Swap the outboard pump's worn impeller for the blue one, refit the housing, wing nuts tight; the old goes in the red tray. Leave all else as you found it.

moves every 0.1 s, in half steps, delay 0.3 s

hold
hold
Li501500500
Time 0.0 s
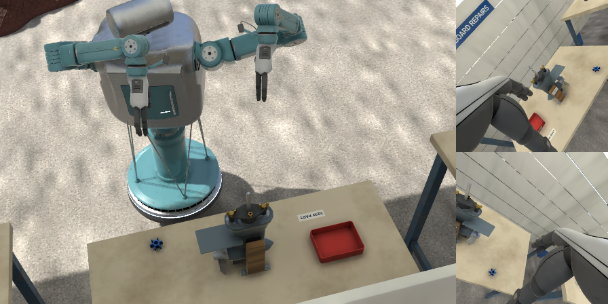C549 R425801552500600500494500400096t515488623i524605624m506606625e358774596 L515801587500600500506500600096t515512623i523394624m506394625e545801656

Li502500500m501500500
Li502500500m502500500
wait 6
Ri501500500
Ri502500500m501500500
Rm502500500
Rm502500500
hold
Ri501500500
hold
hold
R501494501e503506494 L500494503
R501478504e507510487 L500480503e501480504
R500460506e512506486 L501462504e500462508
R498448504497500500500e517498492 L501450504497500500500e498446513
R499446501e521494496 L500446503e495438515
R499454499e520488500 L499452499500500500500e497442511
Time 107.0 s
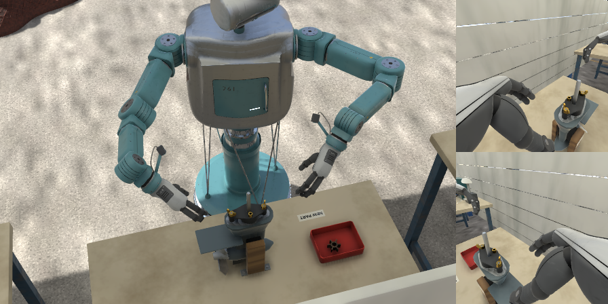C549 R462828490548582532555500417079t515500625i524594626m506594625e417806562 L543827510443582506511501599079t515501624i524407626m507406626e617797590

hold
hold
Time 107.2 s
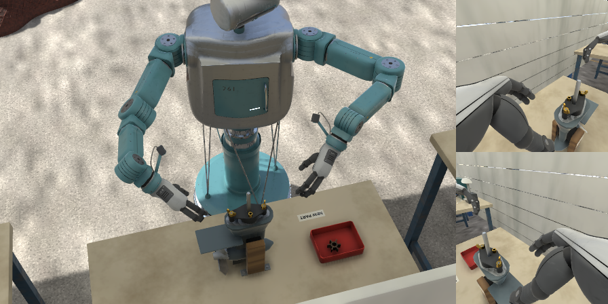C549 R462828490548582532555500417079t515500625i524594626m506594625e417806562 L543827510443582506511501599079t515501624i524407626m507406626e617797590

done
